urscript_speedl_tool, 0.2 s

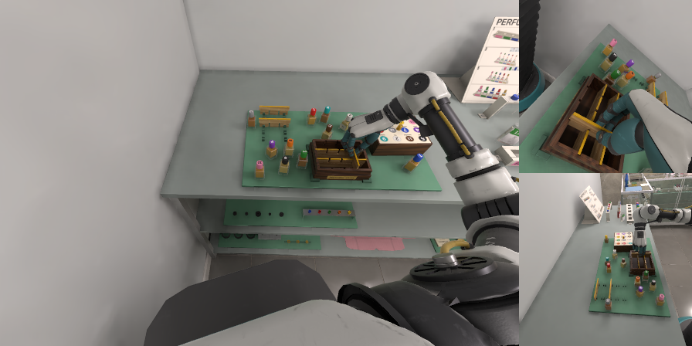R 295 505 437, 1 100 -1, -100 1 6, 0, tips 15 40 124, 24 54 126, 6 56 125, -10 42 57, -22 42 52. Base. Camera 579, 0 82 57, 100 -1 0

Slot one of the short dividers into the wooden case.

speedl(in_tool([-0.001, -0.020, 0.000, 0.00, 0.00, 0.00]), a=5)
rq_move(254)
set_thumb([0.000, 0.000, 0.000])
set_index([0.000, 0.000, 0.000])
set_middle([0.000, 0.000, 0.000])
set_ring([0.000, 0.000, 0.000])
set_little([0.000, 0.000, 0.000])
set_base([0.000, 0.000, 0.00])
